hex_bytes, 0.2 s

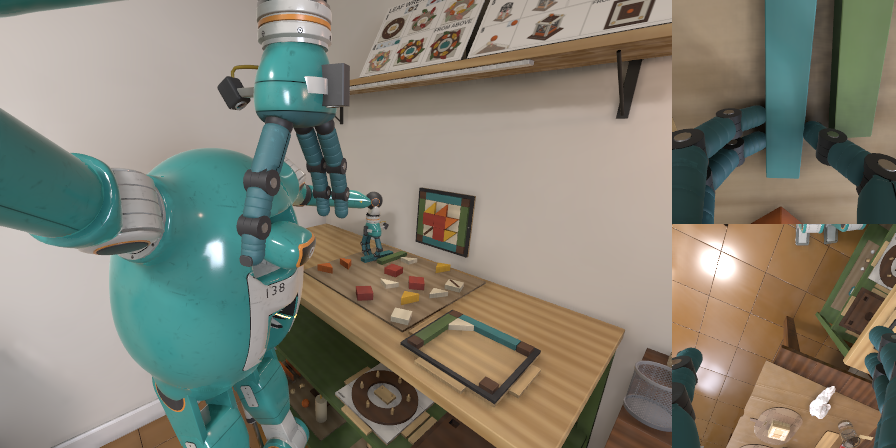R -33 83 292, 0 100 0, 39 0 92, 126, tips 0 -75 146, 12 74 147, -12 74 147. L 149 506 1244, 0 100 0, 52 0 -85, 27, tips 0 23 145, 12 -21 147, -12 -21 147. Base. Camera 534, 0 28 96, 100 0 0

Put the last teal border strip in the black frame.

800800800800800800000800800800800800800800800800800800800800800800EAC8007B37E08008327E98008397EB800800800
